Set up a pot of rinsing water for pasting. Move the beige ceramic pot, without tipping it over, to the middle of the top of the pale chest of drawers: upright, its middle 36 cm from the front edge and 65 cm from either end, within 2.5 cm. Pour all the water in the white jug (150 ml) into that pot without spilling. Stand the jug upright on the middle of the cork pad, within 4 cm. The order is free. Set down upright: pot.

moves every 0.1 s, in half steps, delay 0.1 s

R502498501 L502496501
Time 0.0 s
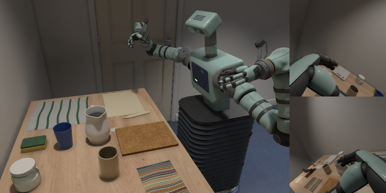C527 R493570545548533418414499449081t513490603i518589604m503590605e513604646 L561567409412535532536504593081t513510603i518411604m503411605e632623414

Lt500501500i500498500
Lt500507497i500492496m500495498
Lt500513493i500486493m500489494
Lt499517489i500482487m500482488
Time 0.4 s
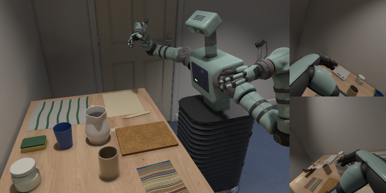C527 R493570544548533418414499449081t513490603i518589604m503590605e513604646 L561567409412535532536504593081t513512603i518410604m503410605e632623414

Lt499514489i500485489m500487490
Lt499509492i500491492m500491493
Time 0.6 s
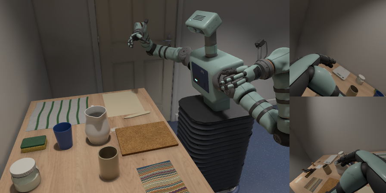C527 R493570545548532418414499449081t513490603i518589604m503590605e513604646 L561567409412535532536504593081t512522597i518399599m503400600e632623414

Li500495495m500494495
Lt501502498
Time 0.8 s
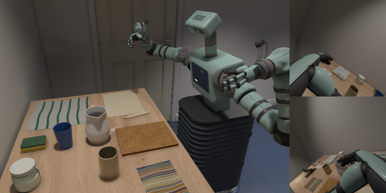C527 R493570545548532418414499449081t513490603i518589604m503590605e513604646 L561567409412535532536504593081t512528592i518393593m503394595e632623414

hold
R503490503e505488503 L503492503e523490506
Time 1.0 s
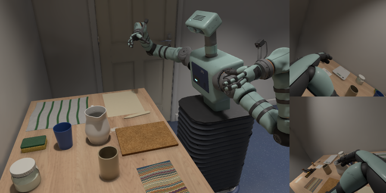C527 R493570545548532418414499449081t513490603i518589604m503590605e513604646 L561567409412535532536504593081t512531590i518390590m503390591e632623414

R506474505e513464509 L506476505e553464518
R509458504499500502500e519444509 L509458504499500502500e569440524
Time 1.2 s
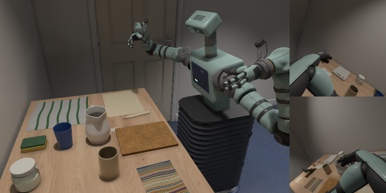C527 R493570544548532418414500449081t513490603i518589604m503590605e513603647 L561567409412535532536504593081t513531590i518390590m503389591e634622414

R509448504e519436507 L509448504e567426522
R503444503e513438500 L507444502e555420517
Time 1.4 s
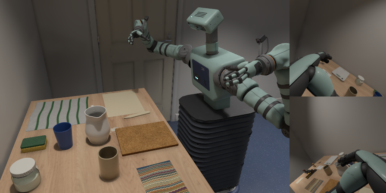C527 R494565545548532418414499449081t513490603i518589604m503590605e515597648 L562562410412535532536504593081t513531589i518390589m503389591e641615417

R499450502e510446497 L500448500e541426513
R496458501e510452499 L496456499e532434511
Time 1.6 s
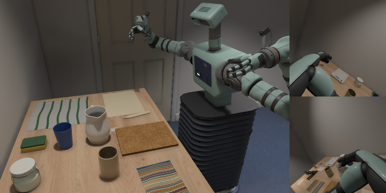C527 R495559545548533418414498449081t513490603i518589604m503590605e517590648 L563556410412534532536505593081t513531589i518390589m503389591e648606419

R496464499e508456500 L496462501e529442512
R498468501e508462500 L499468502e528446511
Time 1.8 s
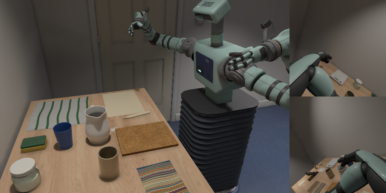C527 R494554545548532418414498449081t513490603i518589604m503590605e518584648 L562551410412535532536505593081t513531589i518390589m503389591e651599420

R499480502e510468499 L498480501e527456513
R499494502501500498500 L500492500501500498500e521476508
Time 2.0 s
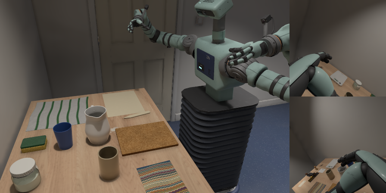C527 R494551545548532418414499449081t513490603i518589604m503590605e519580648 L561547410412535532536504593081t513531589i518390589m503389591e654592421

L502498501
R500500500 L501498502500500500500
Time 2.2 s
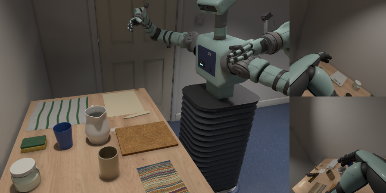C527 R493550545548532419414499449081t513490603i518589604m503590605e520577648 L561547410412535532536504593081t513531589i518390589m503389591e657589422

hold
hold
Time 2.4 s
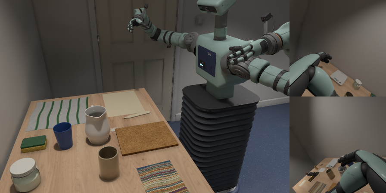C527 R493551545548532419414500449081t513490603i518589604m503590605e519578648 L561547410412535533536504593081t513531589i518390589m503389591e657589422

L500506500
L495520497499500502500
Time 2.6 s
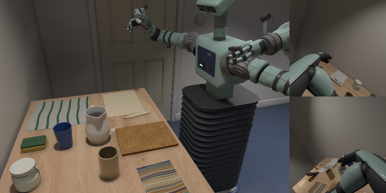C527 R493551544548532419414500449081t513490603i518589604m503590605e519578648 L561547409412535532536504593081t513531589i518390589m503389591e657589422

L485542492497502503500
L475562486495502504500
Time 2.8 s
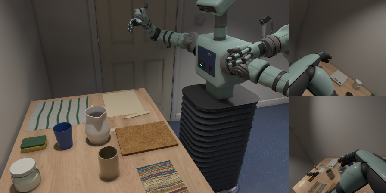C527 R493550545548532419414500449081t513490603i518589604m503590605e520578648 L560550409412535532536504593081t513531589i518390589m503389591e657591423

L469578480493502504500
L467588478493502504500
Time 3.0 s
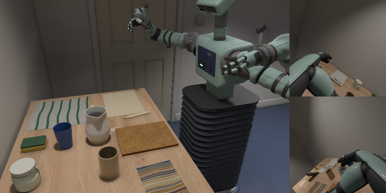C527 R493550545548532419414500449081t513490603i518589604m503590605e520578648 L557557407412534532537507593081t513531589i518390589m503389591e657596423

L467592478493502504500
L465594479493502504500
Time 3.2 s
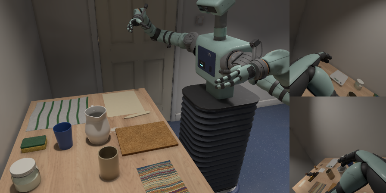C527 R493551545548532419414500449081t513490603i518589604m503590605e519578648 L553567405411533532537510592081t513531589i518390589m503389591e656604425

L465592479492504502500e472572519
L463590480492504502500
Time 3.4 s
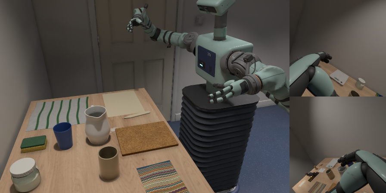C527 R493550545548532419414500449081t513490603i518589604m503590605e520578648 L549578402411532532538513592081t513531589i518390589m503389591e654612427

L455584480494502500500
L444572481496500495500
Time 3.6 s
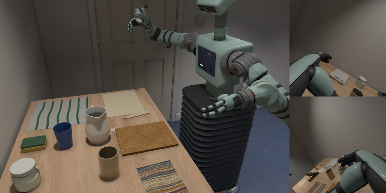C527 R493550545548532419414500449081t513490603i518589604m503590605e520578648 L545588400411532533540516590081t513531589i518390589m503389591e650620429

L431558485499498488500
L417546487499496482500e428504469
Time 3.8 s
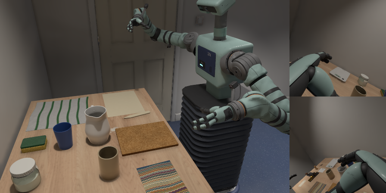C527 R493550545548532419414500449081t513490603i518589604m503590605e520578648 L538597397412534533540517590081t513531589i518390589m503389591e645624429

L409538487498496480500
L407532488500496477500
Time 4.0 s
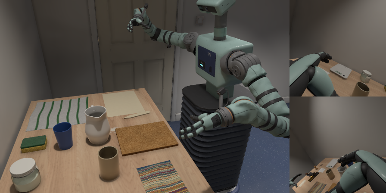C527 R493550545548532419414500449081t513490603i518589604m503590605e520578648 L529603396414540532541515590081t513531589i518390589m503389591e637624426

L405532488500494477500
L405530488500494477500
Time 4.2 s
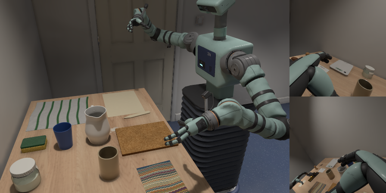C527 R493550545548532419414500449081t513490603i518589604m503590605e520578648 L521607395416545532541513590081t513531589i518390589m503389591e628623422

L405530488500494477500
L406530486500494477500
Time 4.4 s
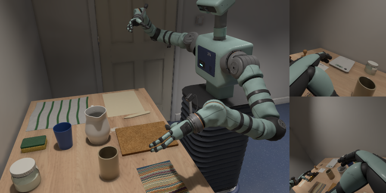C527 R493550545548532419414500449081t513490603i518589604m503590605e520578648 L507612393421554530540508591081t513531589i518390589m503389591e617621419

L415526487500494479500
L428520490501496483500
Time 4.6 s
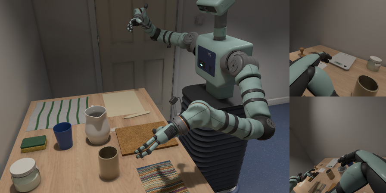C527 R493550545548532419414500449081t513490603i518589604m503590605e520578648 L496617392426561529540505592081t513531589i518390589m503389591e606619418

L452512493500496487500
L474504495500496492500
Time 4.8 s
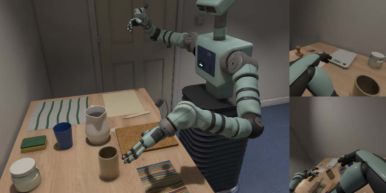C527 R493550545548532419414500449081t513490603i518589604m503590605e520578648 L488620391430565529539502592081t513531589i518390589m503389591e596617418

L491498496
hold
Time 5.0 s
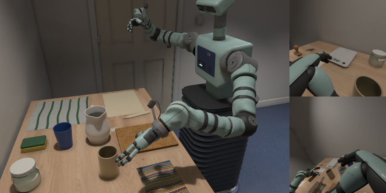C527 R493550545548532419414500449081t513490603i518589604m503590605e520578648 L484621390432568528538500592081t513531589i518390589m503389591e592616419

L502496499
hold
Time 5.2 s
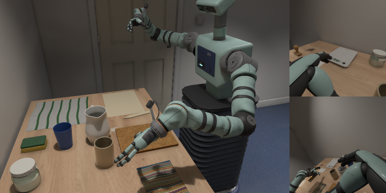C527 R493550545548532419414500449081t513490603i518589604m503590605e520578648 L484621390432568527538500593081t513531589i518390589m503389591e591616419

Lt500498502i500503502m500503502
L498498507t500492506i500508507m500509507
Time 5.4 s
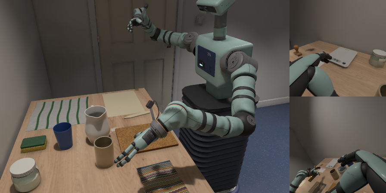C527 R493550545548532419414500449081t513490603i518589604m503590605e520578648 L484621390432568527538500593081t513531589i518390589m503389591e591616419

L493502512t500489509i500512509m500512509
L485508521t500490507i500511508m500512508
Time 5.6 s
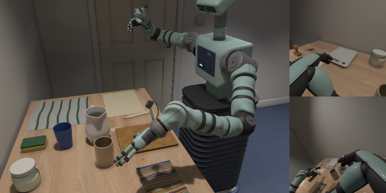C527 R493550545548532419414500449081t513490603i518589604m503590605e520578648 L483622391432568527538500593081t513527593i518394593m503394595e591616419

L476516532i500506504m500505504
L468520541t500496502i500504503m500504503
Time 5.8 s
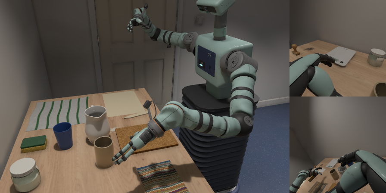C527 R493550545548532419414500449081t513490603i518589604m503590605e520578648 L482623392432568527538500593081t513522597i518400598m503400599e589617420

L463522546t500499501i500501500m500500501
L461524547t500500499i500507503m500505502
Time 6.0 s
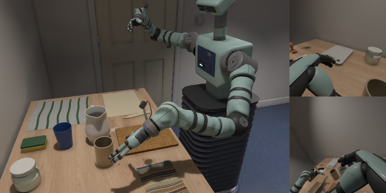C527 R493550545548532419414500449081t513490603i518589604m503590605e520578648 L477626398432568527538500593081t513518599i518403600m503403601e586619422

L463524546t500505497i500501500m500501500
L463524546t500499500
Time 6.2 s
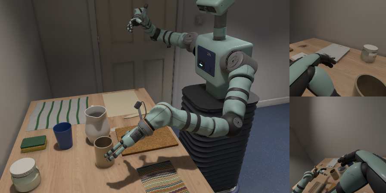C527 R493550545548532419414500449081t513490603i518589604m503590605e520578648 L472629403432568527538500593081t513518599i518406601m503405602e583621425

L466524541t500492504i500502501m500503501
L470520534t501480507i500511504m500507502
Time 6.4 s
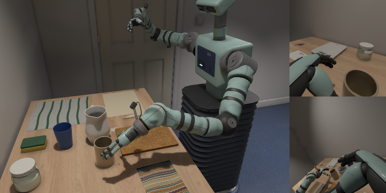C527 R493550545548532419414500449081t513490603i518589604m503590605e520578648 L468632408432568527538500593081t513519598i518405600m503404602e579623428

L474518526t500499500i500499500m500499500
L480516516t500498501i500501501m500500499
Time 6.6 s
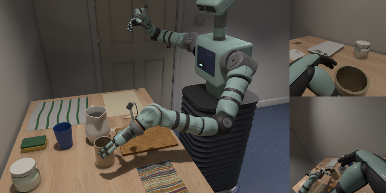C527 R493550545548532419414500449081t513490603i518589604m503590605e520578648 L465634410432568527538500593081t513512602i518409602m503407603e576624431

L486514510t500509497i500493498m500495499
L491508505
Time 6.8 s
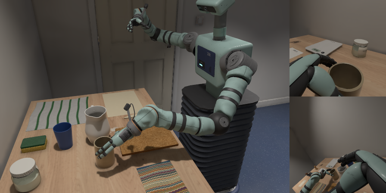C527 R493550545548532419414500449081t513490603i518589604m503590605e520578648 L462637413432568527538500593081t513511602i518408602m503407602e574624432

L497502503t500505498
L501498502i500499499
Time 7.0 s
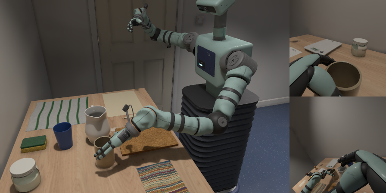C527 R493550545548532419414500449081t513490603i518589604m503590605e520578648 L461638413432568527538500593081t513515600i518405601m503404602e573625433

hold
hold
hold
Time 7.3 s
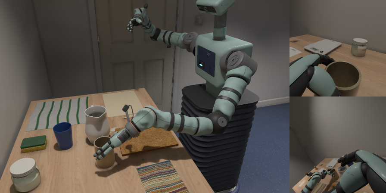C527 R493550545548532419414500449081t513490603i518589604m503590605e520578648 L461638413432568527538500593081t513517600i518405601m503404602e572625433

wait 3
L504494501
hold
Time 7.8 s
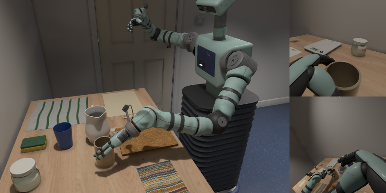C527 R493550545548532419414500449081t513490603i518589604m503590605e520578648 L461638413432568527538500593081t513517600i518405601m503404602e572625433

hold
hold
L502498501501500498500t500495503i500504503m500506503
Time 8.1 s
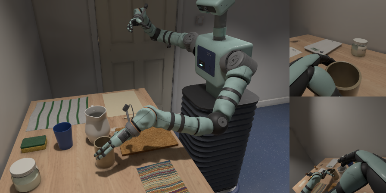C527 R493550545548532419414500449081t513490603i518589604m503590605e520578648 L461638413432568527538500593081t513517600i518405601m503404602e573625433

hold
L500498500500502500500t500494503i500506503m500506503
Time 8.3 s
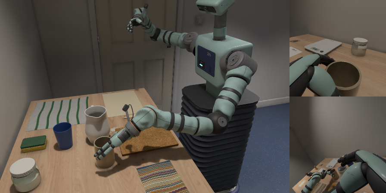C527 R493550545548532419414500449081t513490603i518589604m503590605e520578648 L461638413433569528537499593081t513515601i518406602m503406604e572624433

Lt500493503i500508503m500506501
Lt500494502m500505500
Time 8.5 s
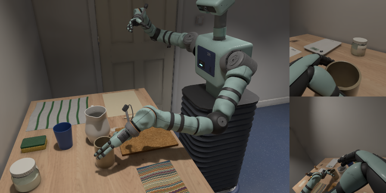C527 R493550545548532419414500449081t513490603i518589604m503590605e520578648 L461638413433569528538500592081t513512603i518410604m503410605e572624433

Lm500505500
Lt500496500i500505500m500505500
